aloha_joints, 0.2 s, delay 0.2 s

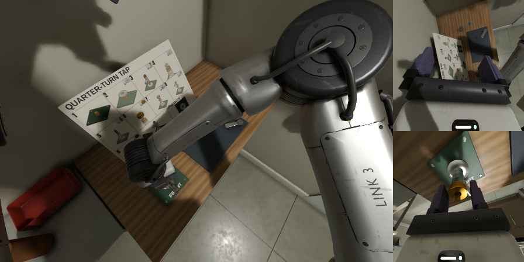R joints 116 -5 -115 113 -74 56 84, 324 99 103, 0 0 -100, 40 -92 0, 45. L joints 98 26 -40 93 -95 100 -4, 530 104 518, 48 -54 -70, -87 -42 -27, 94. Torso joints 263. Base. Head -4 62. Camera 225 -5 574, 47 -4 -88, -8 -100 0
[1.717, 0.450, -0.700, 1.616, -1.664, 1.739, -0.066, 1.00, 2.018, -0.093, -2.011, 1.977, -1.289, 0.983, 1.473, 0.48, 0.263, 0.000, 0.000, 0.000, -0.077, 1.075]

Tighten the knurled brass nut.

[1.717, 0.450, -0.700, 1.616, -1.664, 1.739, -0.066, 1.00, 1.931, -0.056, -1.944, 1.973, -1.354, 1.084, 0.530, 0.48, 0.263, 0.000, 0.000, 0.000, -0.074, 1.073]
